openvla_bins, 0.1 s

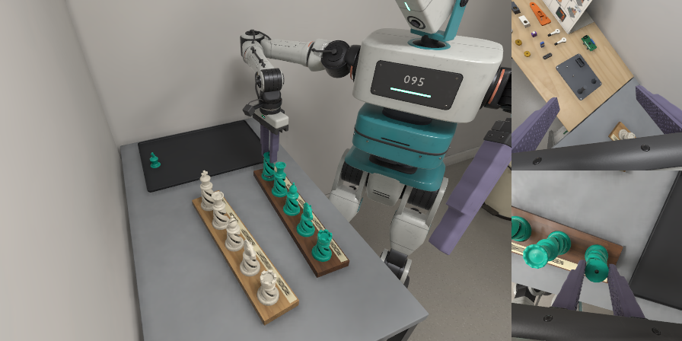R 45 -51 1024, 1 79 62, -54 -51 66, 37. L 260 99 331, -41 89 21, -91 -39 -13, 128. Camera 1506, -1 -79 -62

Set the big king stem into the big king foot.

128 129 129 128 128 128 54 128 128 128 128 128 128 255
